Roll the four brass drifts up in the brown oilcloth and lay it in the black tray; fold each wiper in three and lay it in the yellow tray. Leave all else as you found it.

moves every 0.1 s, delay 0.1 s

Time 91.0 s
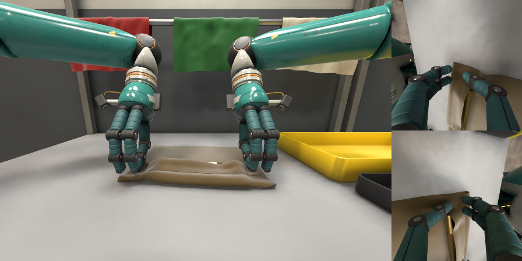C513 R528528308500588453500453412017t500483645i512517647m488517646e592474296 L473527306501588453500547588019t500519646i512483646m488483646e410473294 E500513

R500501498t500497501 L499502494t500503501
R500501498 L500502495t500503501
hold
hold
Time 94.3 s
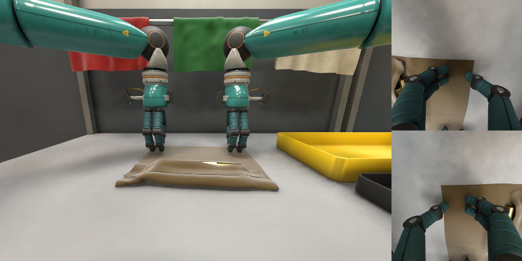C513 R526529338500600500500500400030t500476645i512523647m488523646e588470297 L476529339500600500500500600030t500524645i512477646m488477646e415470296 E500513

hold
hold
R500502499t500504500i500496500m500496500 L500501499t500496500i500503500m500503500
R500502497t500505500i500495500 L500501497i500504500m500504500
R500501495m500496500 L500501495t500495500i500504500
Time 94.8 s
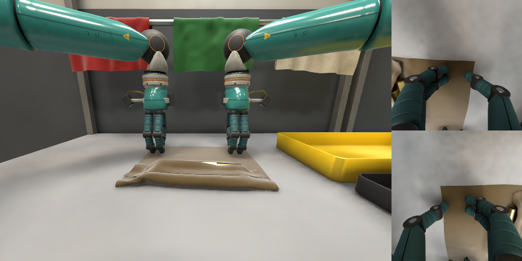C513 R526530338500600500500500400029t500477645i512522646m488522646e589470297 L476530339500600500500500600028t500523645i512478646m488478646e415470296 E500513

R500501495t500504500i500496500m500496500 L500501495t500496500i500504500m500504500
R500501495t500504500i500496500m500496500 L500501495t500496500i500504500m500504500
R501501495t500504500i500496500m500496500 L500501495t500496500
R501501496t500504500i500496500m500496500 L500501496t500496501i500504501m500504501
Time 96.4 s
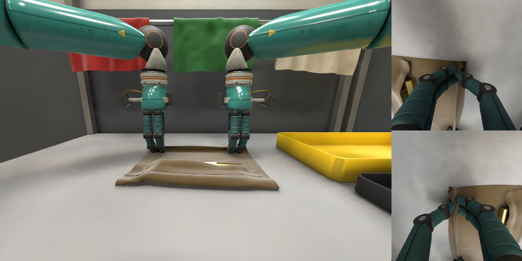C513 R526529335500600500500500400000t500489646i512504647m488506648e590470297 L476529336500600500499500600000t500507647i512495648m488494648e413470296 E500513

Rt500508497i500496497m500495497
Rt500511496i500494497m500493496
R501500501t500515493i500490495m500489494 L499500499t500484492i500512494m500513494
R501495500t500521489i500485493m500483492 L499495498t500477487i500518491m500518491
R501487498t500522488i500484491m500483491 L499488497t500476486i500519490m500519490
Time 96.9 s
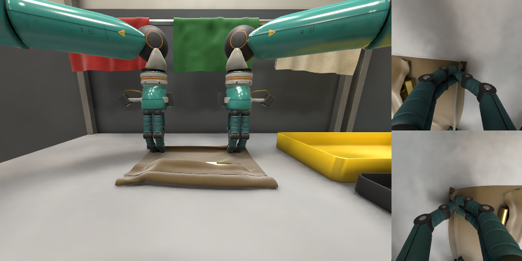C513 R526529335500600500500500400000t500491646i512503646m488505647e590470297 L476529335500600500500500600000t500506647i512495647m488494648e413470296 E500513

R501481496i500485492m500484492e502486499 L500482496
R501480494 L499480494e497486498
R501480492 L499480492
R501480491 L500480490
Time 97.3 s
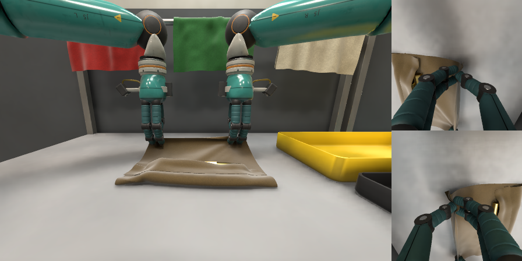C513 R526521333500600500500500400000t500492645i512502646m488503646e591464296 L476521333500600501500499600000t500505646i512495647m488494648e412464295 E500513

R501482489 L500482489
R501482488 L499482488
R501483486 L499483486
R501484485 L499484485
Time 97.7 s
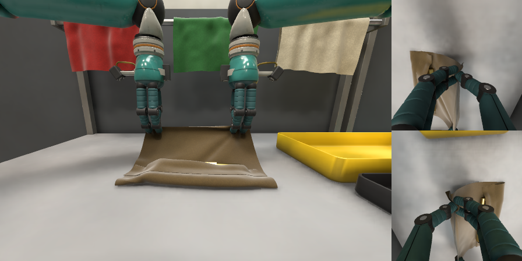C513 R526515329500600500500500400000t500492645i512502646m488503646e593461295 L476515329500600500500500600000t500505646i512495647m488494648e411461294 E500513

R501486483 L499486484
R501487482 L499488482
R501489481 L499489481
R500491480 L499491480
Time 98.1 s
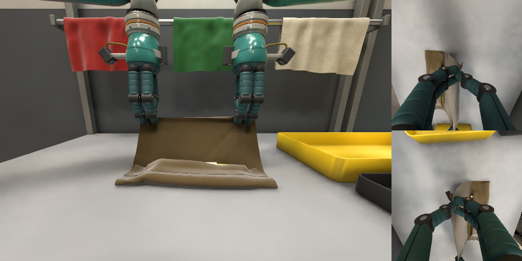C513 R526508321500600500500500400000t500492645i512502646m488503646e596458293 L476508321500600501500499600000t500505646i512495647m488494648e408457292 E500513

R501492479 L500493479
R501494480 L499494480
R501495482 L499495482
R501497485 L499497485
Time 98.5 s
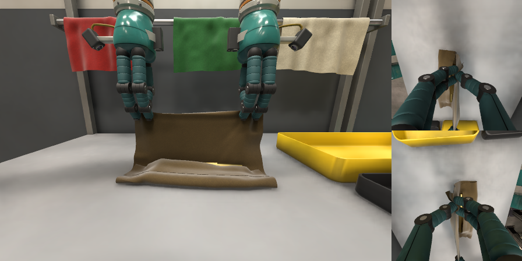C513 R526505313500600500500500400000t500492645i512502646m488503646e597456292 L477505313500600501500499600000t500505646i512495647m488494648e406456291 E500513

R501498489 L499499489
R501499493 L499500493
hold
R501500499 L500500499
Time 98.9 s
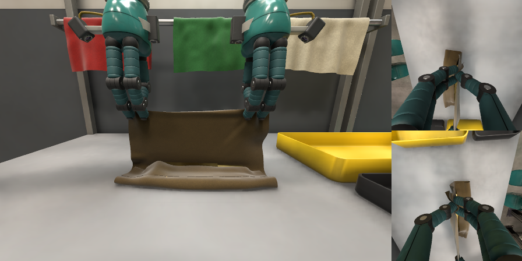C513 R526504308500600500500500400000t500492645i512502646m488503646e598455291 L476504308500600501500499600000t500505646i512495647m488494648e405455290 E500513

hold
hold
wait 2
R501499499 L499499499
R501497497 L499497497
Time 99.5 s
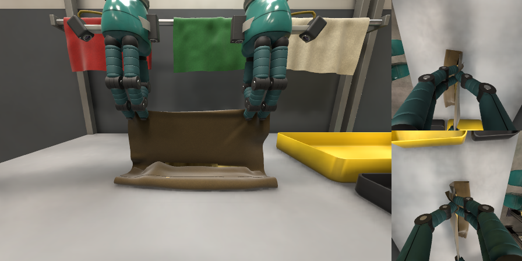C513 R526504308500600500500500400000t500492645i512502646m488503646e598455291 L477504308500600500500500600000t500505646i512495647m488494648e405455290 E500513

R501495495 L499495496
R501494494 L499494495
R501493494 L499494494
R501493494 L500494493
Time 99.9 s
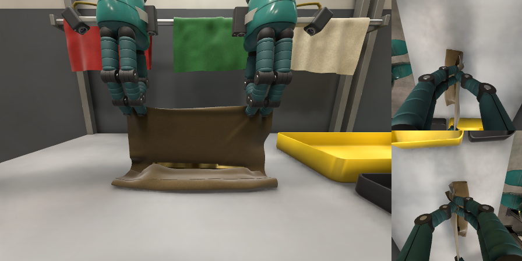C513 R526502306500600500500500400000t500492645i512502646m488503646e599454291 L476502306500600500500500600000t500505646i512495647m488494648e405454290 E500513

R501493494 L500494493
R501493494 L499494494
R501494494 L499493494
R501494493 L499493494
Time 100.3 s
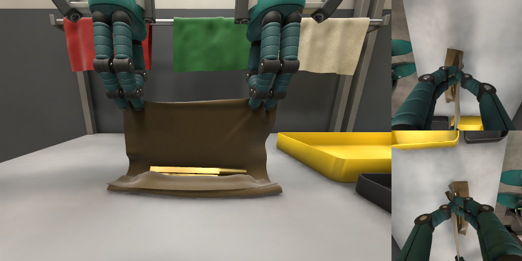C513 R526499303500600500500500400000t500492645i512502646m488503646e599453290 L477499303500600500500500600000t500505646i512495647m488494648e404452289 E500513

R501494494 L499494494
R501494495 L499495495
R501495497 L499496497
R501497498 L500497498
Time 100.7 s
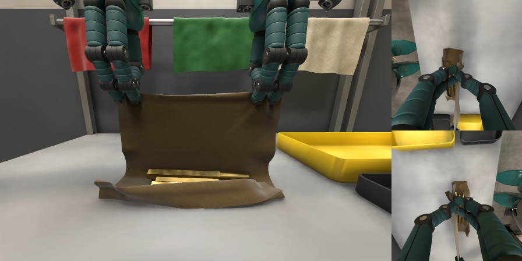C513 R526497301500600500500500400000t500492645i512502646m488503646e599452290 L476497301500600500500500600000t500505646i512495647m488494648e404451289 E500513

hold
R501499499
hold
L499500500
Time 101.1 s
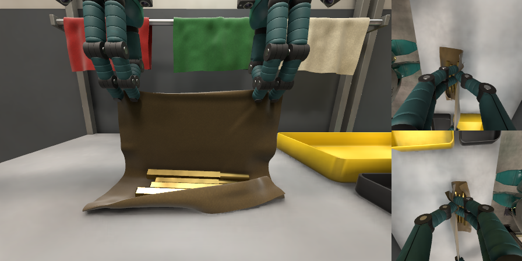C513 R526497301500600500500500400000t500492645i512502646m488503646e599451290 L477497301500600500500500600000t500505646i512495647m488494648e404451289 E500513

hold
hold
R501500501 L499501501
R501501506 L499502506
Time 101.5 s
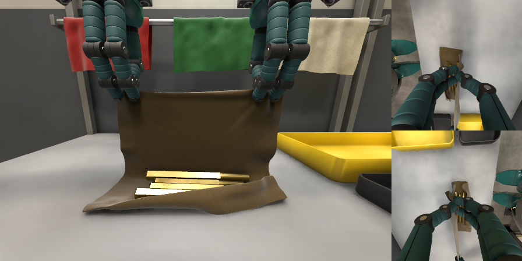C513 R526497301500600500500500400000t500492645i512502646m488503646e599451290 L477497301500600500500500600000t500505646i512495647m488494648e404451289 E500513

R501503512 L499503512
R501505519 L500505519
R501507524 L500507524
R501508526 L500509526
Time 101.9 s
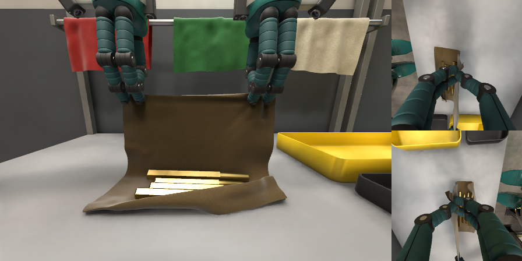C513 R526498307500600500500500400000t500492645i512502646m488503646e598452291 L477498307500600500500500600000t500505646i512495647m488494648e405452290 E500513

R501510525 L499510526e504503503
R501512524 L499512524
R500514523 L499513523
R500515523e496505503 L500516523
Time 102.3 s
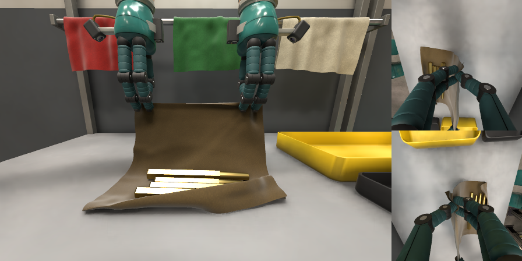C513 R526502317500600500500500400000t500492645i512502646m488503646e596455293 L476502317500600500500500600000t500505646i512495647m488494648e407454291 E500513

R501516522 L500518522
R501518520 L500519520
R501520519 L499520519
R501522517 L499522517
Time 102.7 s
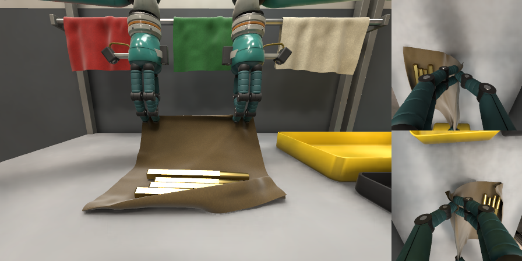C513 R526510326500600500500500400000t500492645i512502646m488503646e594458294 L476509326500600500500500600000t500505646i512495647m488494648e410458293 E500513

R500522515 L499523515
R501523514 L499524514
R501523514 L500523514
R501523515 L500523516
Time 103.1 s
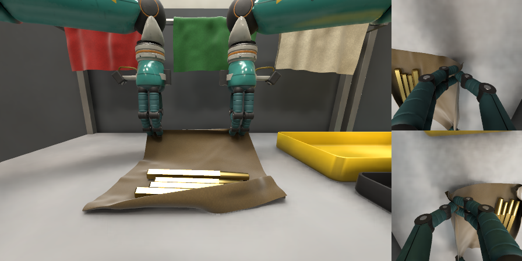C513 R526519332500600500500500400000t500492645i512502646m488503646e592463296 L476519332500600500500500600000t500505646i512495647m488494648e412463295 E500513

R501521517 L499522517
R500516521 L499516520
R501510524 L499510524
R502505524 L499505524
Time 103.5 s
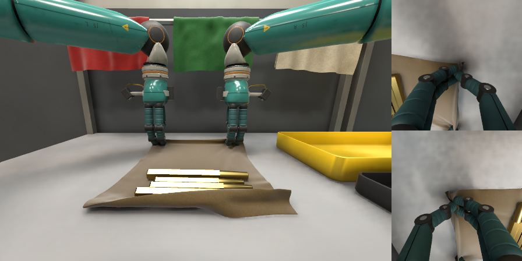C513 R526527341500600499500499400000t500493645i512502646m488504646e587468298 L476526341500600500500500600000t500505646i512495647m488494648e417468297 E500513

R501502522 L499503521
R501501517 L499501516
R501500512 L499501512
R501500506 L499501507
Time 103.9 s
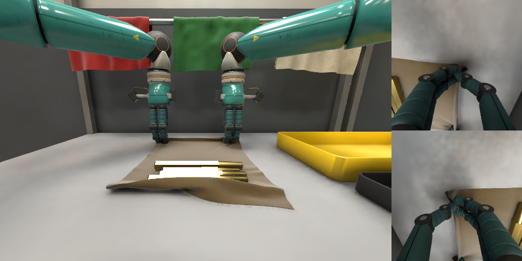C513 R526527348500600499500499400000t500493645i512502646m488503646e583469299 L476527348500600500500500600000t500505646i512495647m488494648e420469298 E500513

hold
hold
hold
R501502499 L499502499
R501504497 L499504497
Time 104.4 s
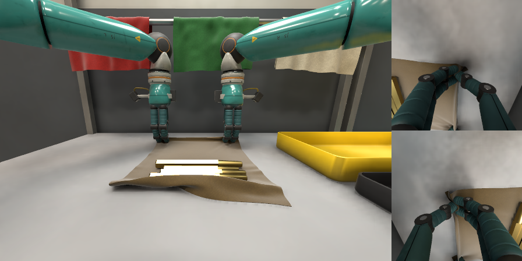C513 R526527349500600500500500400000t500493645i512502646m488503646e582469300 L476527349500600500500500600000t500505646i512495647m488494648e421469299 E500513

R501505496 L499506496
R501505496 L499505496
L499503498
hold
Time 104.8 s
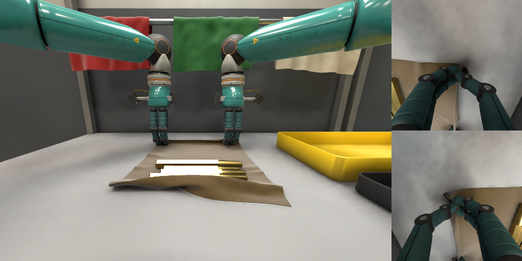C513 R526529347500600500500500400000t500493645i512502646m488503646e583470299 L476529347500600500500500600000t500505646i512495647m488494648e420469298 E500513

hold
R501501502t500520489m500485492 L500501502i500518491
R501501504t500512493i500493495m500493495 L500501503t500486491i500510494m500511494
R501500505t500497498i500508499m500507499 L499501504t500504497i500495498m500496498
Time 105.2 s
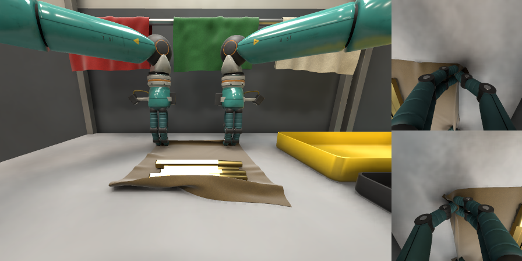C513 R526529347500600500500500400000t500492645i512502646m488503646e583470299 L476529347500600500500500600000t500505646i512495647m488494648e420470298 E500513

R501500505t500486500i500518500m500517500 L499500505t500516499i500485499m500485499
R501500505t500483501i500520501m500518501 L499500505t500518500i500482500m500483500
R500500504m500514501 L501500504t500515501i500486501
Rt500494501i500506501m500506501 L501500502t500506500i500494500m500494500
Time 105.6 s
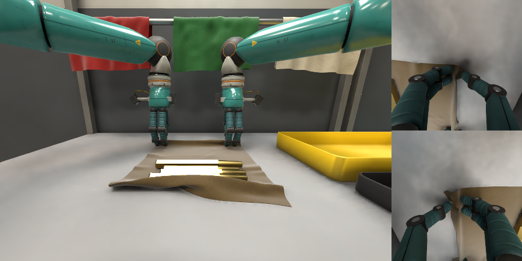C513 R526529350500600500500500400026t500478645i512521646m488521646e582470300 L476529349500600500499500600026t500522645i512479646m488479647e421470299 E500513

Rt500499500 Lt500501500
hold
hold
R500491500 L500491500
R500482498 L501482498
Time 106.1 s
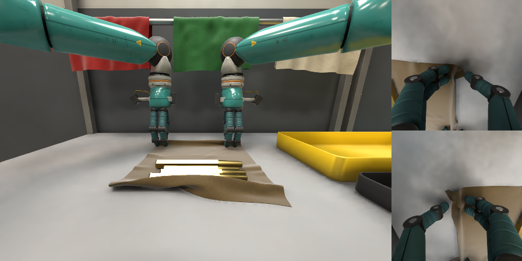C513 R526529350500600500500500400028t500477645i512522647m488522647e582470300 L476529349500600500499500600028t500523645i512478646m488478646e422470299 E500513

R500475490 L503476490
R500476479 L505476481
R500481470 L506481472
R500489464 L506489465
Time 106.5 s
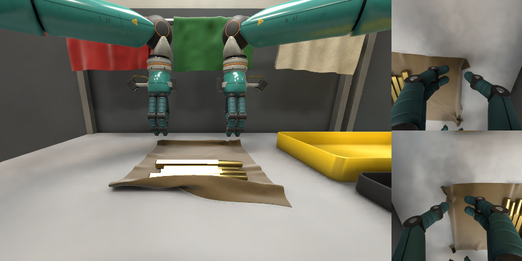C513 R526518342500600500500500400028t500477645i512522647m488522647e587464298 L478518342500600501500499600028t500523645i512478646m488478646e418464297 E500513

R500494461 L506494463
R500496461 L506495463
R500498461 L506497462
R500498460 L506498462
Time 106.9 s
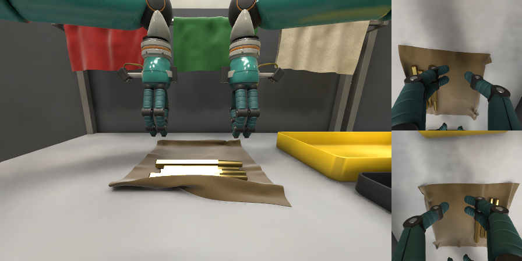C513 R526516327500600501500501400028t500477645i512522647m488522647e593463295 L480516328500600501500499600028t500523645i512478646m488478646e414463296 E500513

R500499460e512494493 L507499462e494495497
R500500461 L508499463
R500500461 L508500463
R500501461 L508502463
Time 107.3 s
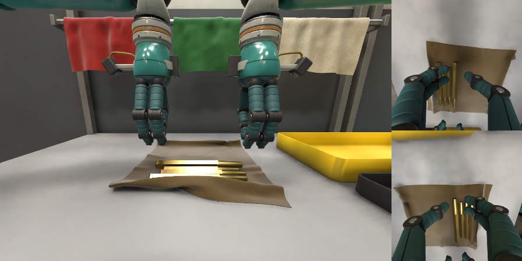C513 R526516310500600501500501400028t500477645i512522647m488522647e599461292 L484516312500600501499499600028t500523645i512478646m488478646e411461294 E500513

R500502465 L507502466499500499500
R500503470 L507502471
R500502477 L505502478
R500501484 L504502485
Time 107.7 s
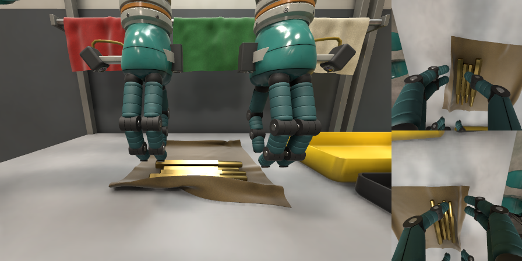C513 R527517296500600501500501400028t500477645i512522647m488522647e601461291 L487517298501600500499500600028t500523645i512478646m488478646e412462295 E500513

R500501492 L502501493
hold
L500500500
hold
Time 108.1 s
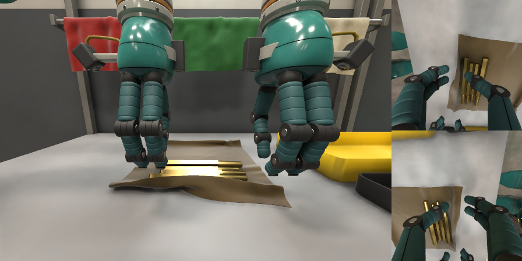C513 R527517293500600500500500400028t500477645i512522647m488522647e601461291 L487517295501600500499500600028t500523645i512478646m488478646e413462295 E500513

Rt500499501i500501500m500501500 L499500500t500501500i500499500m500499500
R500502502 L495500500
R500505504t500499500 L491501501
R500509505 L486503502
R501511505 L483505502
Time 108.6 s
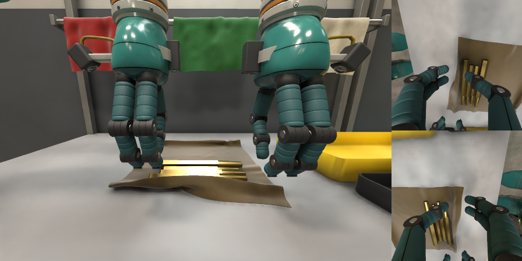C513 R527519294500600500500500400030t500476646i512523647m488523647e601463291 L485518295501600500499500600030t500524645i512477646m488477646e409462294 E500513

R501512504 L482507501
R500512502 L484510501
R500513501 L488514502
R500513501 L493517502
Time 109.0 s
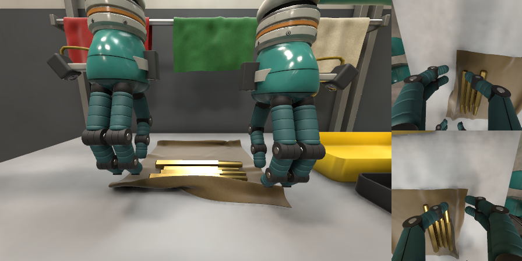C513 R527523295500600500500500400030t500476645i512523647m488523647e601465291 L478520296501600500499500600030t500524645i512477646m488477646e404464291 E500513

R500511500 L497517501e498505499
R500510500 L499515500
R500507500 L500511500
R500505500 L500508500
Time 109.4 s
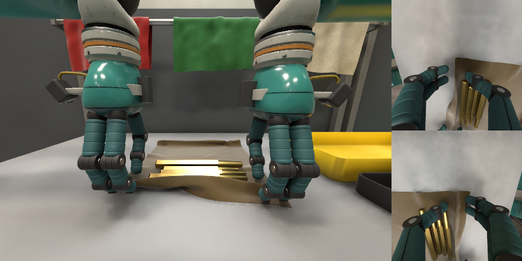C513 R527529295500600500500500400030t500476645i512523647m488523647e601468291 L476528296501600500499500600030t500524645i512477646m488477646e402467290 E500513

L500504500
R500501500
hold
hold
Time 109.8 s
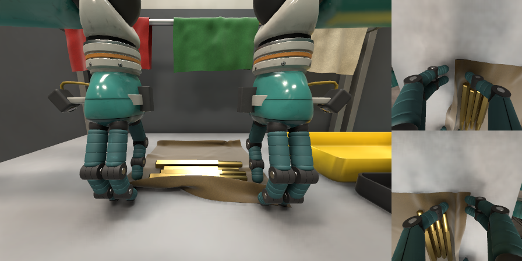C513 R527530295500600500500500400030t500476645i512523647m488523647e601469291 L476530296501600500499500600030t500524645i512477646m488477646e402468290 E500513

R500501501t500504500i500495500m500495500 L500500502t500496500i500504500m500505500
R500501503 L500500503
R500501505t500504500i500495500m500495500 L500500504t500496500
R500501505t500504500i500495500m500495500 L500500505t500496500i500504500m500505500
R500501505t500504500i500495500m500495500 L500500505t500496500i500504500m500505500
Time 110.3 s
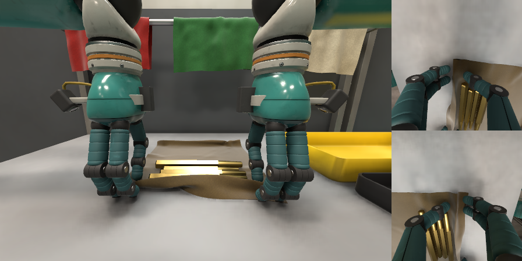C513 R527530297500600500500500400021t500480645i512518646m488518647e601469291 L476530298501600500499500600022t500520645i512481646m488481646e402468290 E500513

R501501504t500504500m500495500e500497500 L500500504t500496500
R501501503t500504500i500496500m500495500 L500500503t500496500i500504500m500505500
R500501503t500504500i500496500m500495500 L500500503t500496500i500504500m500505500
Rt500504500i500496500m500495500 Lt500496500i500504500m500505500
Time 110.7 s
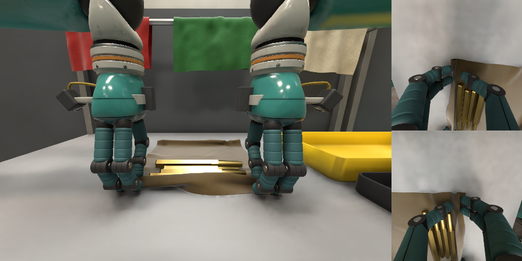C513 R527529298500600500500500400012t500484645i512513646m488513646e601468292 L476529299501600500499500600013t500516645i512484646m488486646e402468290 E500513

Rt500504500i500496500m500495500 Lt500496500i500504500m500505500
Rt500504500i500496500m500496500 Lt500496500i500504500m500505500
Rt500504500i500496500m500496500 Lt500496500i500504500m500505500
Rt500504500i500496500m500496500 Lt500496501i500504501m500505500
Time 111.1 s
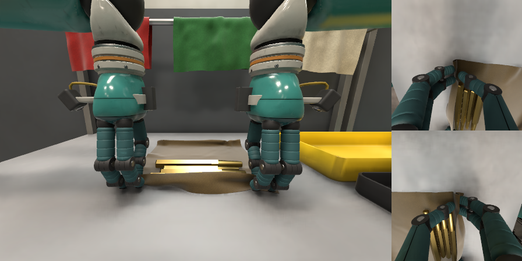C513 R527529299500600500500500400002t500489645i512509646m488507646e601468292 L476529299501600500499500600004t500511645i512489646m488492647e402468290 E500513

Rt500504500i500496500m500496500 Lt500496501i500504501m500505500
Rt500504500i500496500m500496500 Lt500495500i500505500m500506500
Rt500504500i500496500m500495500 L500500500t500494499i500506499
Rt500500499i500495500 Lt500494499i500506499
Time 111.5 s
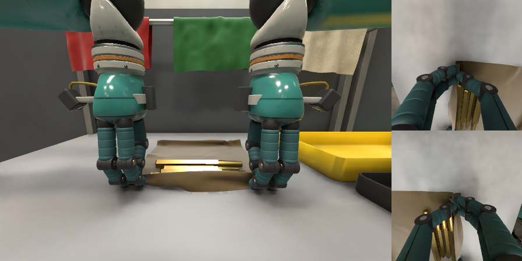C513 R527529299500600500500500400000t500492646i512505647m488505647e601468292 L476529299501600500499500600000t500507646i512493647m488495648e402468290 E500513

Rt500504498i500497498m500496498 Lt500495497i500504498m500506497
Rt500509496i500494497m500494497 Lt500491496i500507497m500509496
Rt500511496i500494497m500493497 Lt500489495i500508496m500511495
hold
hold
